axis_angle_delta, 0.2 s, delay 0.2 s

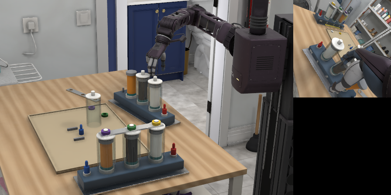R 399 -171 172, 0 0 -100, 70 72 0, 68, tips 13 -3 105, 20 80 106, 6 75 105, -8 34 55, -18 33 50. Base. Camera 755 1714 847, -15 -91 -38, -99 16 1

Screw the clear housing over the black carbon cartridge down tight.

position: 2.7 2.5 -0.2; rotation: 0.07 0.88 0.47 0.4; gripper: 7.3; thumb: 0.0 0.0 0.0; index: -0.1 0.0 0.0; middle: 0.0 1.2 0.0; ring: 0.0 0.0 0.0; little: 0.1 0.0 -0.1
base: 0.0 0.0 0.0
